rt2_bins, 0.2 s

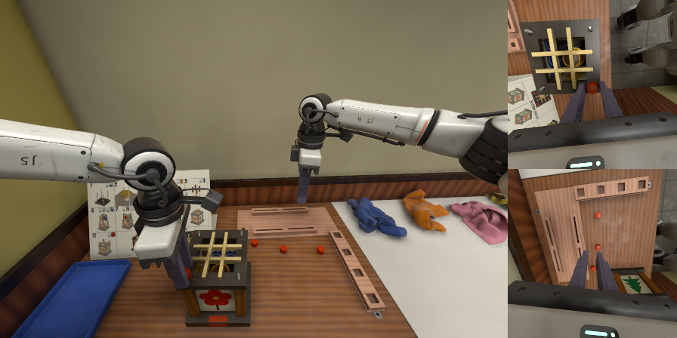R 540 -280 1026, 0 0 -100, -89 45 0, 18. L 412 56 996, 0 0 -100, -99 16 0, 32. Base. Camera 157 -24 1375, 83 -23 -50, -27 -96 0

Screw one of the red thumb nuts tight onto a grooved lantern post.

0 128 128 128 128 128 128 220 128 128 128 128 129 170 198 128 128 128
